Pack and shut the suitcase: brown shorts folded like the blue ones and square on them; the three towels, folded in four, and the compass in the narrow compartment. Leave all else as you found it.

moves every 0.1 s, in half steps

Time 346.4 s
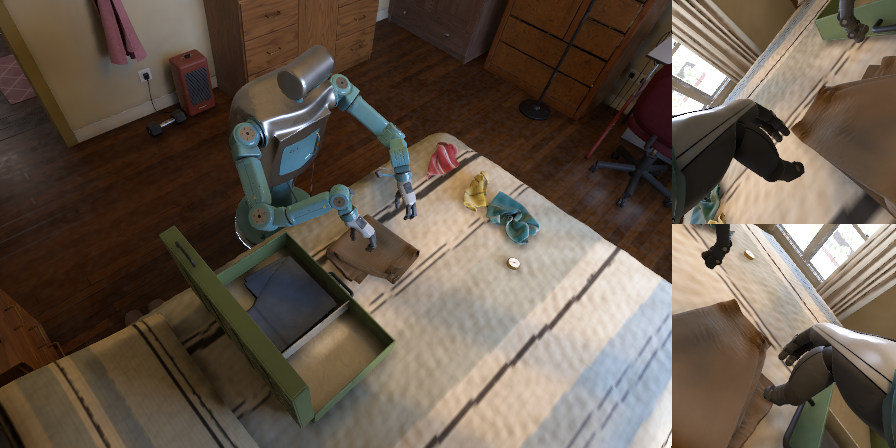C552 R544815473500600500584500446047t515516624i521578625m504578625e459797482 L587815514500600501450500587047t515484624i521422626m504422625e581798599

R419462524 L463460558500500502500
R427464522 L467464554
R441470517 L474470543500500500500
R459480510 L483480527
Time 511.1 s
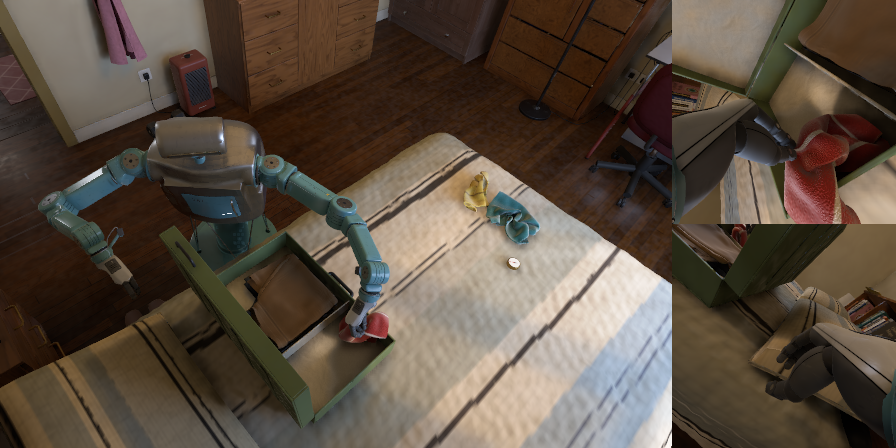C552 R355822421510599490569486429033t515522625i521571626m504571626e280802486 L543822391531594489568486572000t514462625i521449626m504447623e524782477

hold
hold
hold
hold
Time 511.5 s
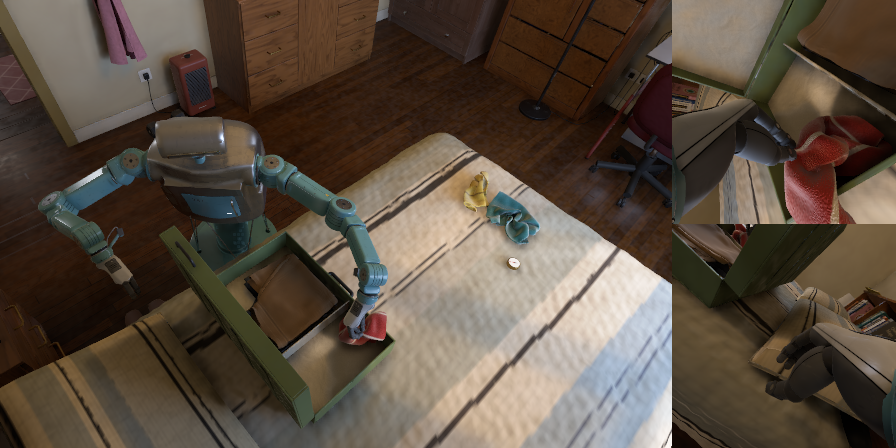C552 R355822421510599490569486429033t515522625i521571626m504571626e280802486 L542823390531594489568486572000t514462625i521449626m504447623e524782477

L502482506498498504500
L503462512496498506500
L505442520494496508500
L503430524491494512500
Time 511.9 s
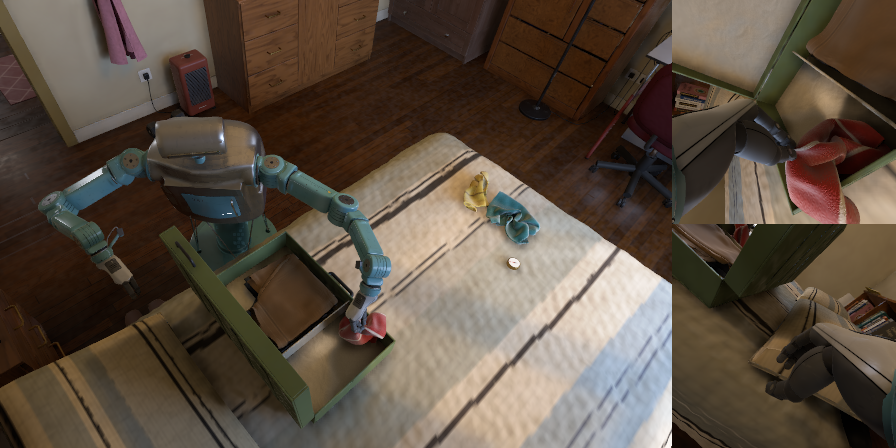C552 R355822421510599490569486429033t515522625i521571626m504571626e280802486 L543814393527595486567492574000t513461625i521449626m504447623e526781480

L505424528491494512500
L505424528491496512500
L505424526491496512500
L503424526491494512500
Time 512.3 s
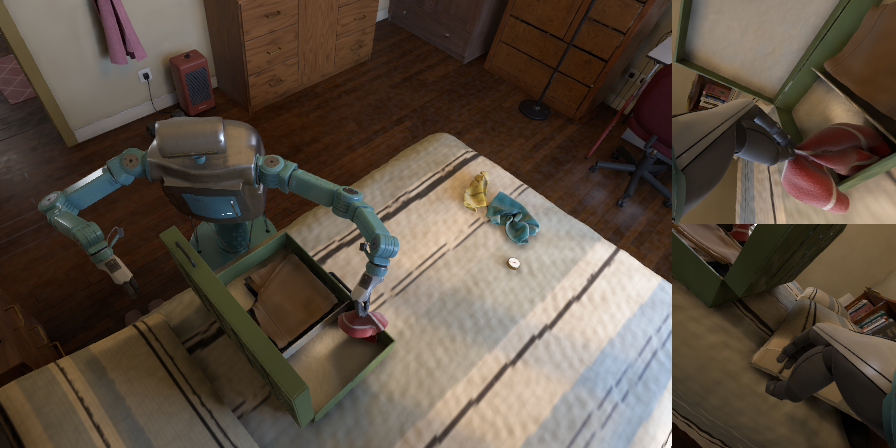C552 R355822421510599490569486429033t515522625i521571626m504571626e280802486 L543799398521596481565501576000t513460625i521450626m504447623e529777486

L503426530493494512500
L502426532493494512500e509478524
L504430538493494514500
L504434546495492514500i499507497
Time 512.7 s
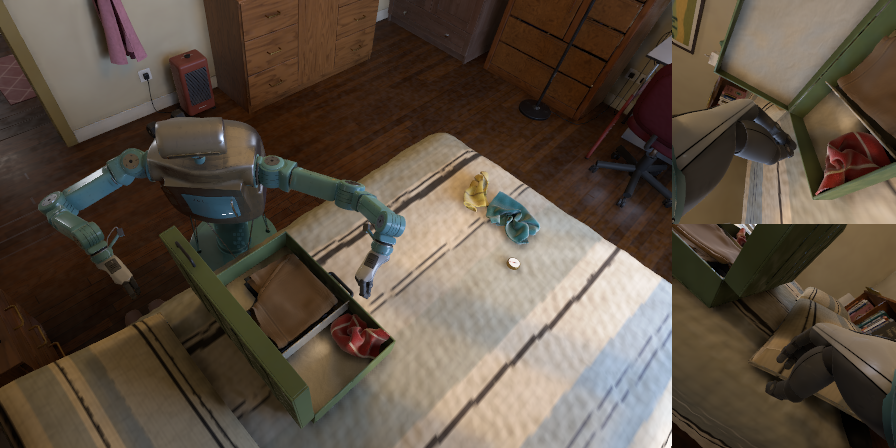C552 R354823421510599490569486429033t515522625i521571626m504571626e280802485 L544784405513596476561511579000t512456624i521452625m504446624e532773491

L502438550495492512500
L500438550495492512500
L500438550495494512500
L502436550495494512500t503495498i501501499m500498501
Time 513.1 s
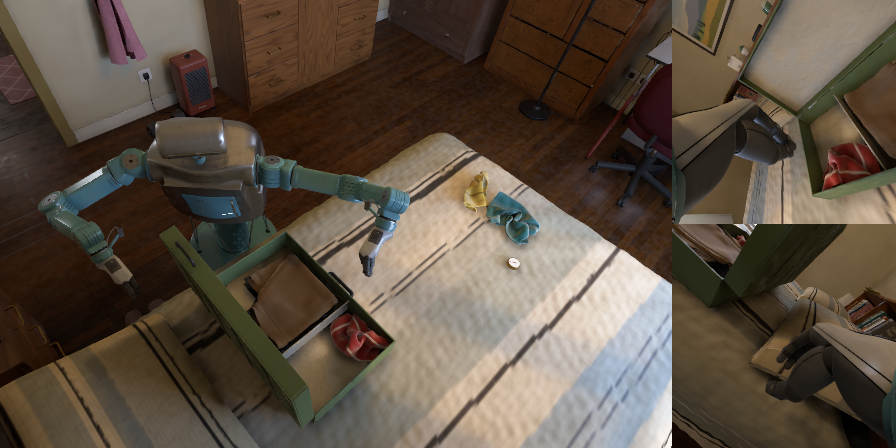C552 R354822421510599490569486429033t515522625i521571626m504571626e280802485 L544770416506596473555519581000t512456624i520452625m504446624e534771497

L502436548495494512500t503497499i501499500
L502440550497492514500t503497499i501499500
L503454560497492512500
L507472570498492510500
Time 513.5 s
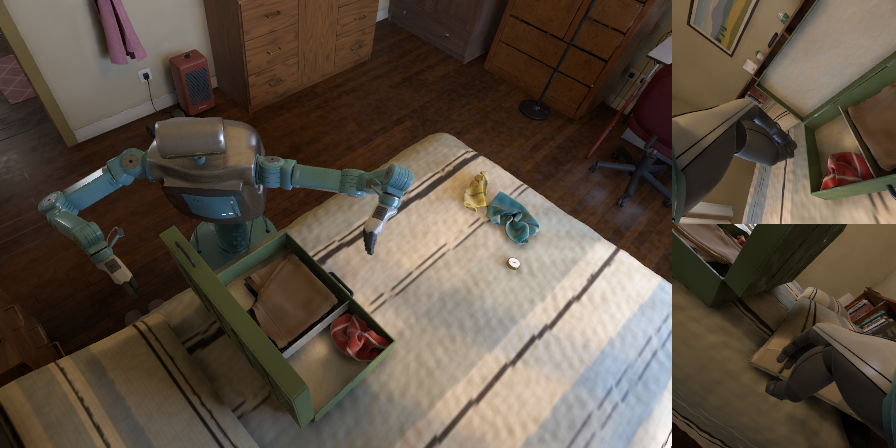C552 R354822421510599490569486429033t515522625i521571626m504571626e280802485 L544758427499596471549526583000t512458624i522452625m504444624e535769502

L508484576500492510500
L510488577499492512500i501499500
L510490579500492510500t502497498
L510490579500492510500i501498500
